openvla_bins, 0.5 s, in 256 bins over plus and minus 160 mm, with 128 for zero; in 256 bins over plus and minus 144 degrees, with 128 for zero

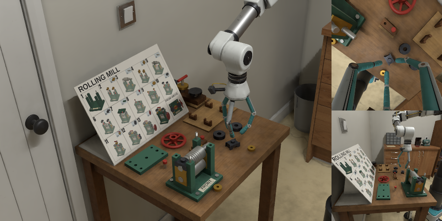R 241 72 1531, 5 84 53, 51 -48 71, 41, tips 0 -22 200, 32 18 200, -19 11 200. Base. Camera 972, -6 -84 -54

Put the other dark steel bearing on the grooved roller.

130 159 147 128 129 128 61 128 128 128 128 128 128 128 128 128 128 128 128
